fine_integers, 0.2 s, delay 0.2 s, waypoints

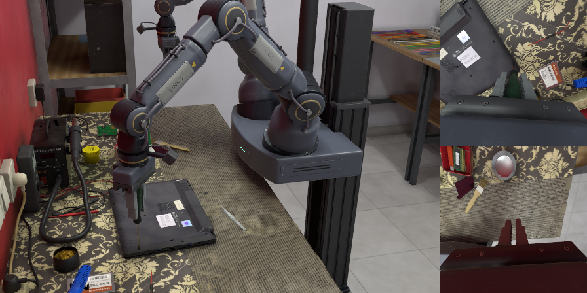R 341 -377 233, 0 0 -100, 0 -100 0, 8. L 527 407 128, 0 0 -100, 56 83 0, 26. Base. Camera 588 1452 747, -22 -89 -41, -97 23 1
34141,-37717,23281,-31392,-67,6,760,52711,40651,12788,9129,30045,44,2627,0,0,0

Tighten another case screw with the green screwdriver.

34113,-37725,23276,-31380,-67,7,880,52601,40479,12444,-175,31422,18,0,-58,0,0
